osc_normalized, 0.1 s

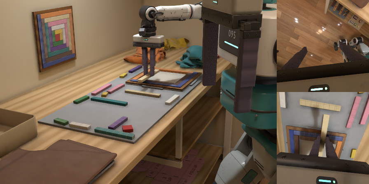R 303 -474 67, 0 1 -100, 79 -62 -1, 20. L 369 450 301, 0 0 -100, 0 -100 0, 128. Base. Camera 620 998 507, -17 -93 -33, -98 19 -2

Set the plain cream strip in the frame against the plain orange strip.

[-0.047, -0.141, -0.014, 0.000, 0.000, 0.000, 0.83, 0.000, 0.000, 0.000, 0.000, 0.000, 0.000, -1.00, 0.000, 0.000, 0.000]
